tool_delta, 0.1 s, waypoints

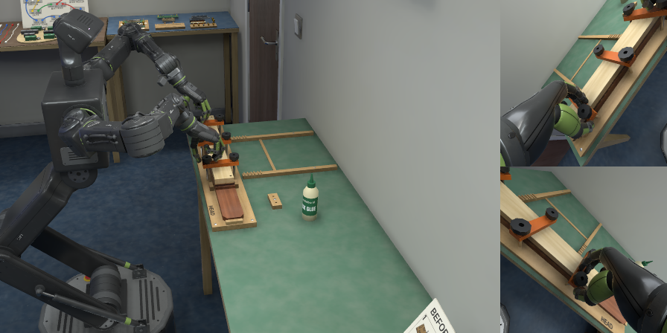R -140 813 1526, 0 100 -1, 94 0 34, 37, tips 15 20 124, 24 73 125, 6 72 125, -10 40 66, -21 39 60. L -204 817 1841, 0 100 1, -98 0 22, 37, tips 15 -21 124, 23 -73 126, 6 -72 125, -10 -40 66, -22 -39 60. Base. Camera 916, 0 48 87, 100 0 0

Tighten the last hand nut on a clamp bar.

R500500501500501500500t500500500i500500500m500500500r500500500l500500499 L500499500500500474501t502500500i500500500m500501500r500500500l500500500 B500501500
